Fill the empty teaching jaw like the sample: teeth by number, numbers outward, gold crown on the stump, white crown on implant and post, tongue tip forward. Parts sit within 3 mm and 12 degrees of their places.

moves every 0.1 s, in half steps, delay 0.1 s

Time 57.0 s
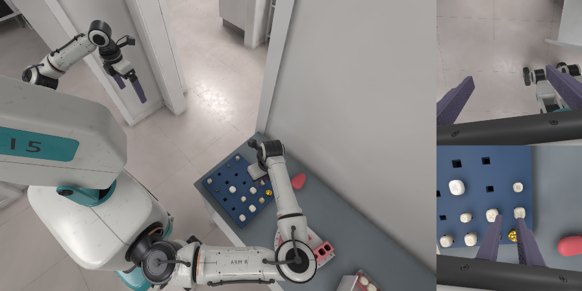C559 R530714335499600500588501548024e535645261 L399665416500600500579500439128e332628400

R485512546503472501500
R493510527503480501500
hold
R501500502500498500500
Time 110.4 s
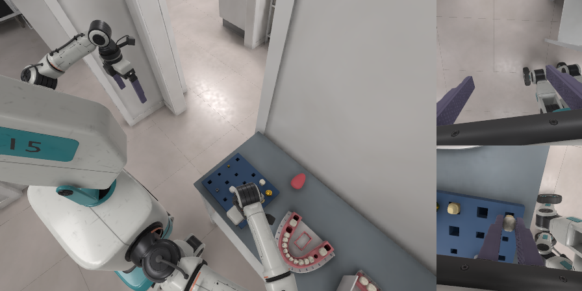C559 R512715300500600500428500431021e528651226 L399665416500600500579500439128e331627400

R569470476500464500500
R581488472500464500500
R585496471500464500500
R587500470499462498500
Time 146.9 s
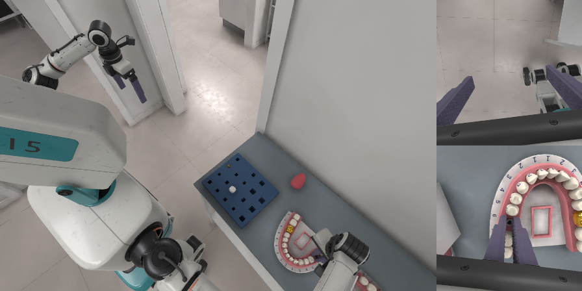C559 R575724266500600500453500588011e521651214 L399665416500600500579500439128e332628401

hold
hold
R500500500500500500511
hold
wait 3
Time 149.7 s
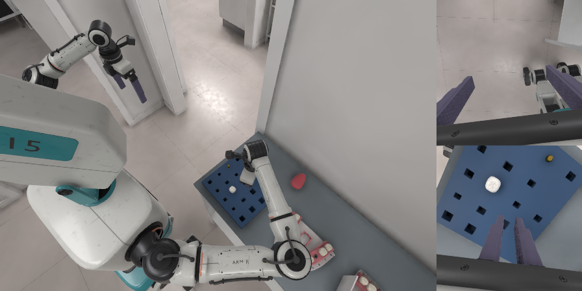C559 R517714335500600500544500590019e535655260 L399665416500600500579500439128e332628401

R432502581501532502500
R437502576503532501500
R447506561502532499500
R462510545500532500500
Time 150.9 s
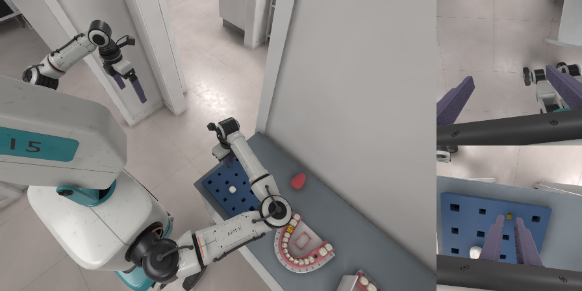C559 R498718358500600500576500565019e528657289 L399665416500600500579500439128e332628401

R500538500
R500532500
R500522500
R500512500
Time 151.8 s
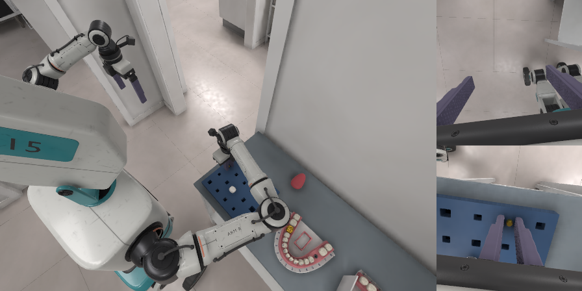C559 R498726358500600500576500565019e528662288 L399665416500600500579500439128e332628401

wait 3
R500500500500500500497
hold
hold
R500478500500498500500
R503454498500494500500
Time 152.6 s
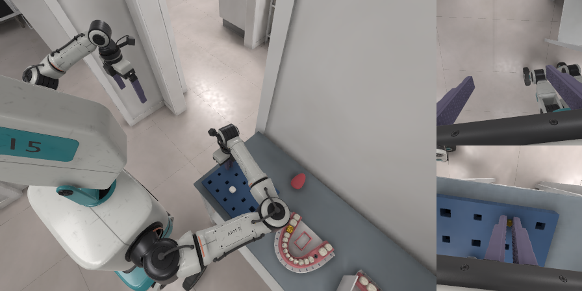C559 R498726358500600500576500565010e528662288 L399665416500600500579500439128e332628401

R514438485500484500500
R528434468500476500500
R545452446500472500500
R559478431498470501500
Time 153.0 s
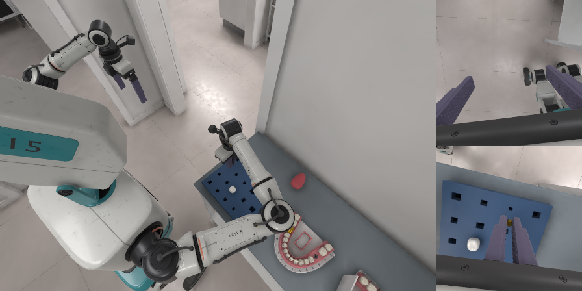C559 R501714354500600501568500573010e530656285 L399665416500600500579500439128e332628401

R566494422498470501500
R568500421500472500500
R566500422500472500500
R566500422499472498500
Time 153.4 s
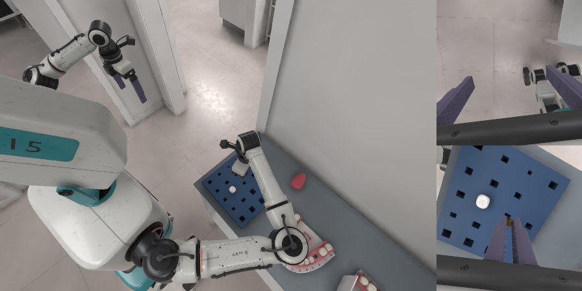C559 R515711338499600501550500587010e534655265 L399665416500600500579500439128e332628401

R566500422497472499500
R566500422497470499500
R566500422500470500500
R568500421500472500500
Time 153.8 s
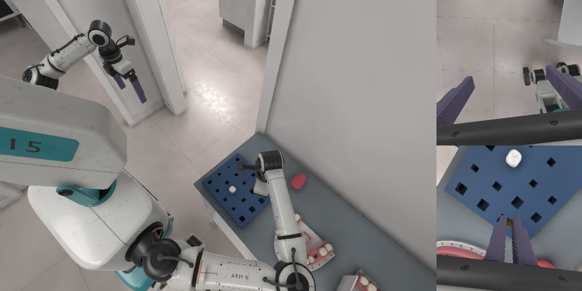C559 R530711320500600500530500596010e534654246 L399665416500600500579500439128e332628401

R568500421499472498500
R566500422499470498500
R566500422499470498500
R568500421497472499500
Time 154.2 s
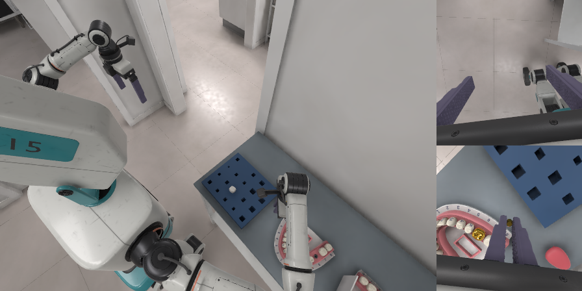C559 R545711303500600501508499600010e529653230 L399665416500600500579500439128e332628401

R566500422497472499500
R566500422500470500500
R566500422500470500500
R566502422499472498500
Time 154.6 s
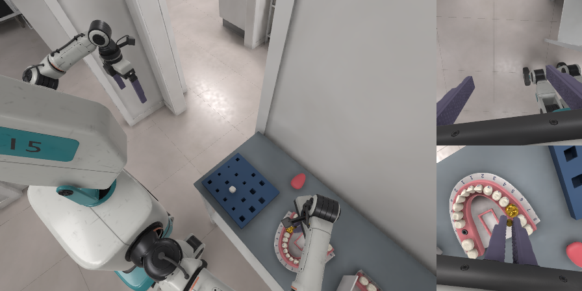C559 R559711286499600500486500599010e524652220 L399665416500600500579500439128e332628401

R561508430499472498500
R553512439499470498500
R538518457499470498500
R522520474499474498500
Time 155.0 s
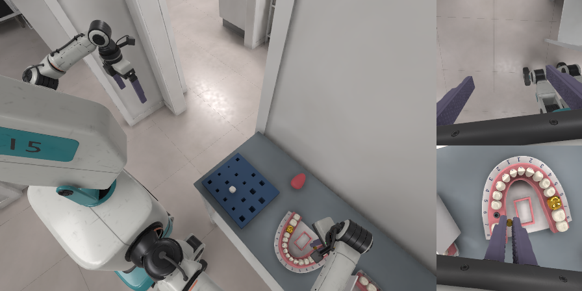C559 R573713270499600500464500593010e522651216 L399665416500600500579500439128e332628401

R510514490499484498500
hold
hold
hold
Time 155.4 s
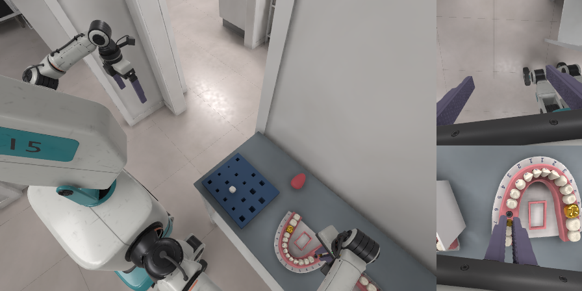C559 R576715267500600500452500588010e521651215 L399665416500600500579500439128e332628401

R497516499502500499500
R496530498
R498532497
R499526498
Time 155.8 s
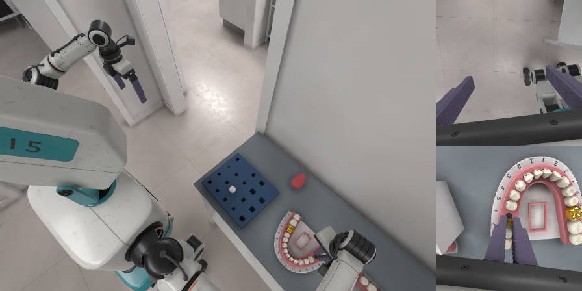C559 R575719266500600500452500588010e521651214 L399665416500600500579500439128e332628401

R500522500
R500516500
hold
hold
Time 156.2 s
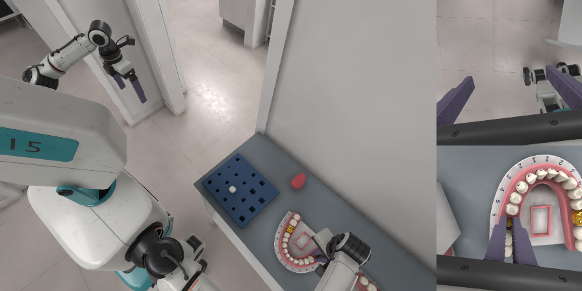C559 R575724266500600500453500588010e521651214 L399665416500600500579500439128e332628401

hold
R500500500500500500511
hold
hold
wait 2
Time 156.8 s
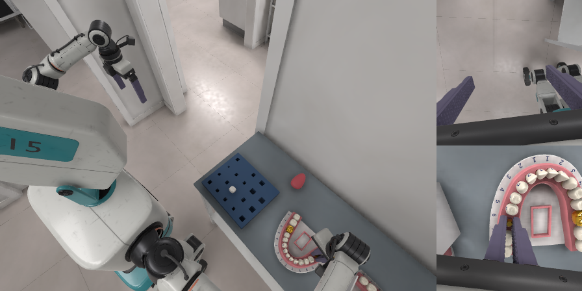C559 R575724266500600500452500588020e521651214 L399665416500600500579500439128e332628401

hold
R500496500
R500474500500502500500
R492454507500508500500
R468454528500520500503
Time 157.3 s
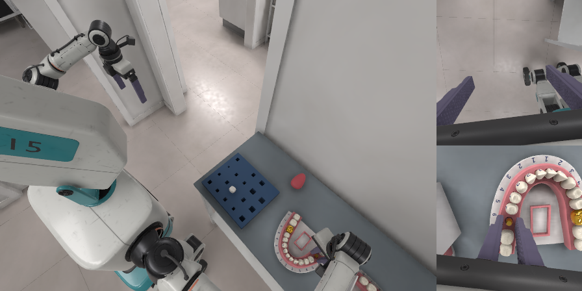C559 R575722266500600500453500588021e521651214 L399665416500600500579500439128e332628401

R441466550500532500505
R426482564500536500500
R420496569501536502505
R418502570501538502500
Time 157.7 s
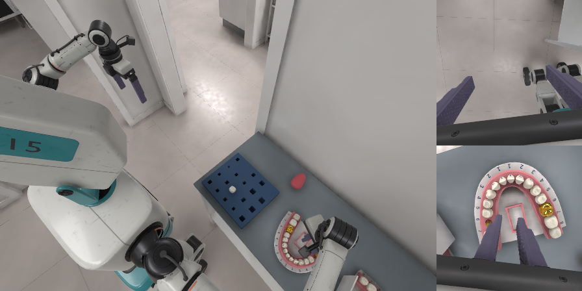C559 R564714276501600500472500596026e521651214 L399665416500600500579500439128e332628401

R417502571499538503503
R417500571499536503500e521502536 Le500502500
R417500571501536502500
R418498573501538502500
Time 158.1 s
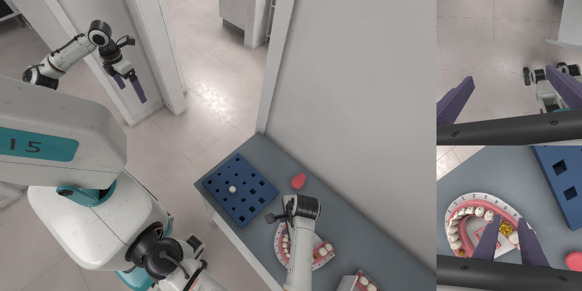C559 R546714291501600499500501600031e524652220 L399665416500600500579500439128e332628401

R417502571501538502503
R418500570501538502500
R418500570501538502500
R417500571501538502500
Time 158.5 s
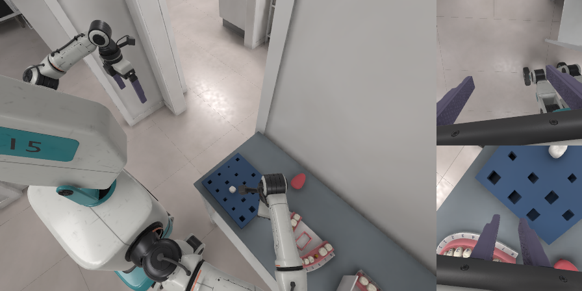C559 R527714307501600500529500596034e530653233 L399665416500600500579500439128e332628401

R418502570501538502500
R424504565501538502500
R434506557501538502500
R451510542501538502500
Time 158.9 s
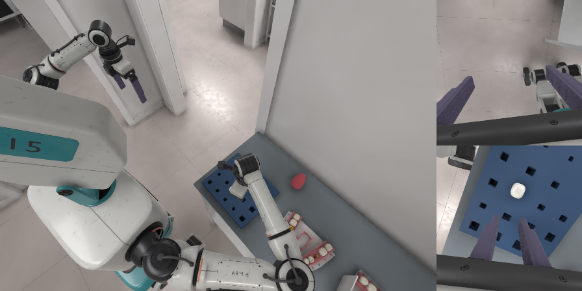C559 R510714323500600500555500584034e534655252 L399665416500600500579500439128e332628401

R468512528501534502500
R485508513500520500500
hold
hold
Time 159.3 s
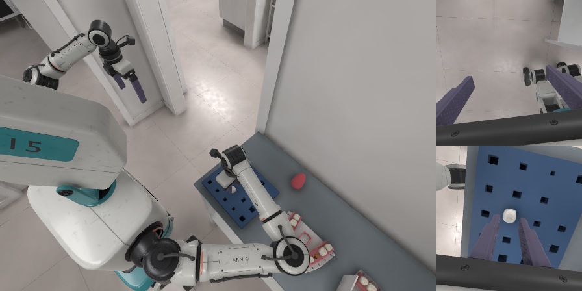C559 R502716329500600499573500569034e534657263 L399665416500600500579500439128e332628401

R500502500
R500516500503500501500e501500490
R498532501503502501500
R500534500
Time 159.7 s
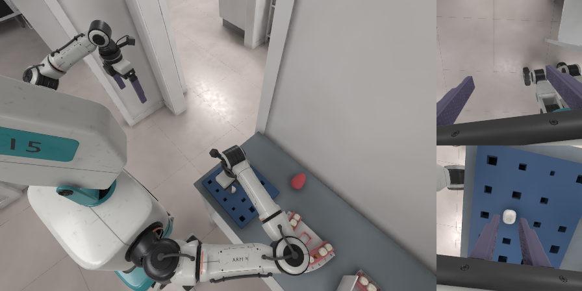C559 R502718329500600500573500569034e535657262 L399665416500600500579500439128e332629401

R500530500
R500522500
R500516500
R500508500
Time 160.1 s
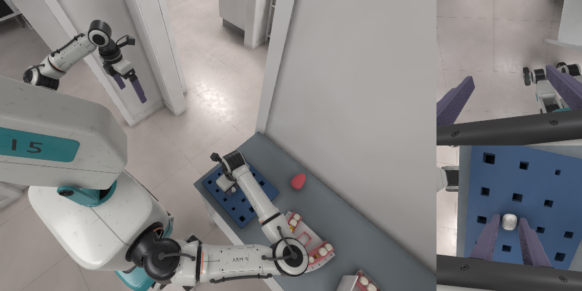C559 R502724330500600501573500568034e534660261 L399665416500600500579500439128e332629401

hold
hold
R500500500500500500487
hold
hold
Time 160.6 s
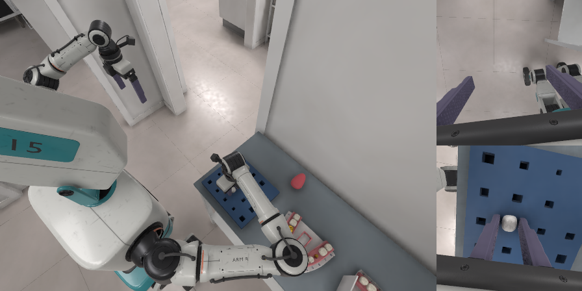C559 R502725330500600501573500568034e534660261 L399665416500600500579500439128e332629401

hold
hold
R500500500500500500495
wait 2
R502476499500510500500
R506450494500522500500
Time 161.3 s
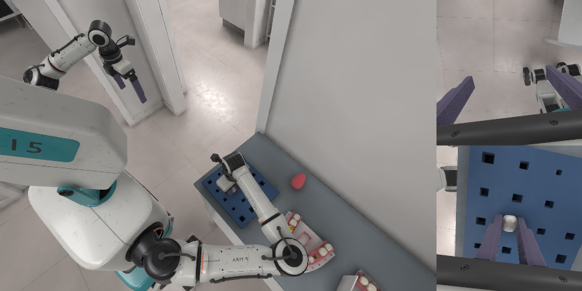C559 R502725329500600501574500567025e534660261 L399665416500600500579500439128e332629401

R528442477500534500500
R551448457498544501500
R569468439498548501500
R580490431498550501500
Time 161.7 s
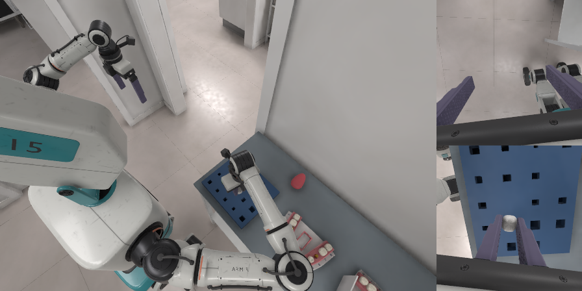C559 R510713323500600501590500544025e535656254 L399665416500600500579500439128e332629401

R583498429500550500500
R583500429499550498500e478484418
R583500429497550499500
R583500429497550499500
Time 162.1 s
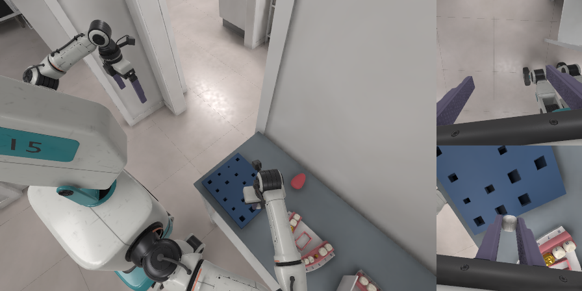C559 R528713307499600501600501506025e531653234 L399665416500600500579500439128e332629401

R582502427499550498500
R583502429499550498500
R583500429499550498500
R583500429499548498500
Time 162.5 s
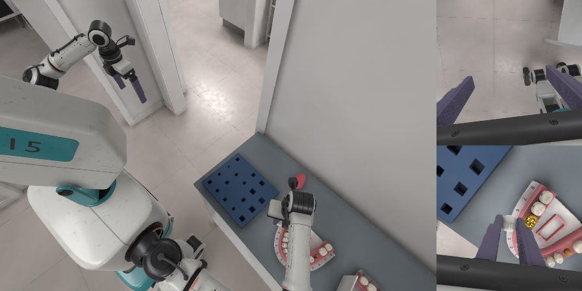C559 R547713291499600501595501468025e525652220 L399665416500600500579500439128e332628401

R583500429499548498500
R583502429499550498500
R579504433499550498500
R570508441497550499500
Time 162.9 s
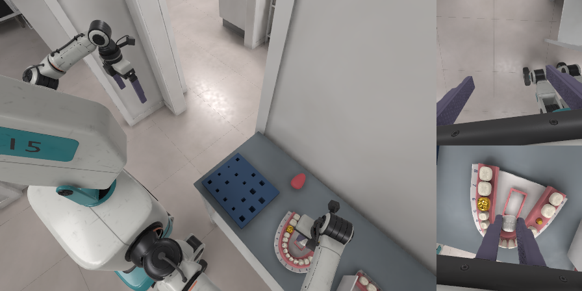C559 R565713275499600501576501435025e521651214 L399665416500600500579500439128e332628401

R550514455497550499500
R532518472499546498500
R517512486499528498500
hold
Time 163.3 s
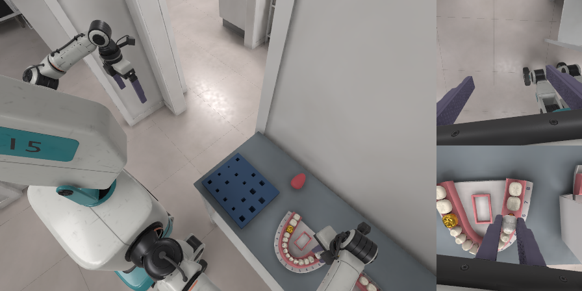C559 R575716266499600500548501412025e521651214 L399665416500600500579500439128e332628401

hold
hold
R497512499
R496524500
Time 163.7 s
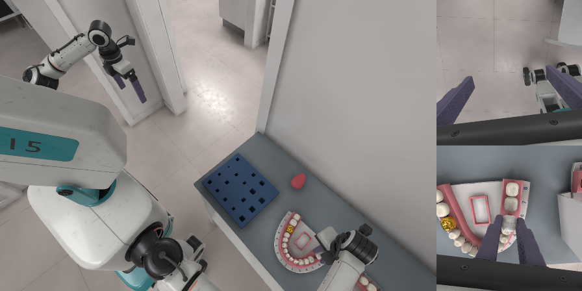C559 R575717266500600500547500412025e521651214 L399665416500600500579500439128e332628401

R497528499
R500524500
R500518500
R500514500
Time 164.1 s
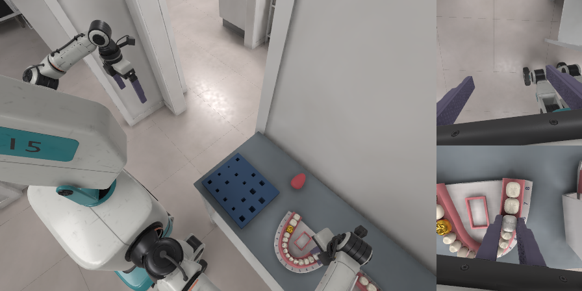C559 R575722266499600500547500412025e521651214 L399665416500600500579500439128e332628401

hold
R500504500
hold
R500504500500500500500
R500500500
hold
